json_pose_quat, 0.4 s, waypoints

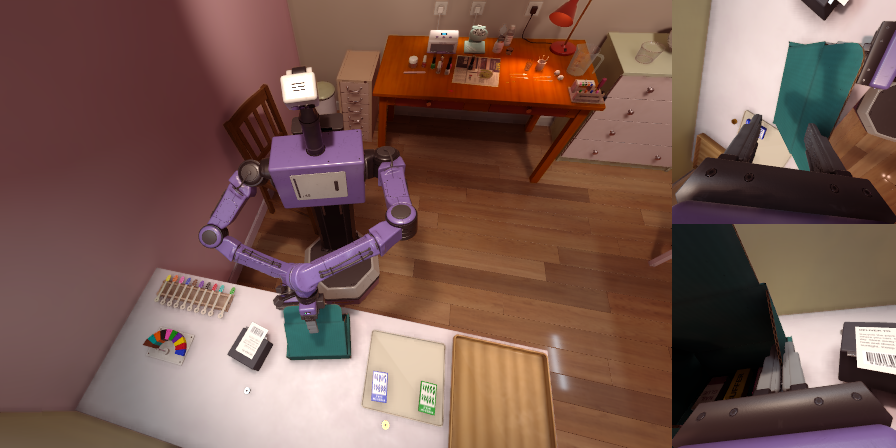R 575 -150 887, 99 2 -13, 2 -100 0, 6. L 586 -31 1045, 34 1 -94, -94 -3 -34, 60. Base. Camera 830 133 2028, -52 -7 -85, 2 100 -10
{"right": {"position": [0.575, -0.150, 0.887], "rotation": [0.007, -0.750, -0.006, -0.661], "gripper": 0.006}, "left": {"position": [0.586, -0.031, 1.045], "rotation": [0.125, -0.706, 0.687, -0.120], "gripper": 0.060}, "base": [0.000, 0.000, 0.000]}

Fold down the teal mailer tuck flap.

{"right": {"position": [0.575, -0.151, 0.887], "rotation": [0.007, -0.754, -0.002, -0.657]}, "left": {"position": [0.561, -0.029, 1.012], "rotation": [0.125, -0.705, 0.687, -0.122]}, "base": [0.000, 0.000, 0.001]}
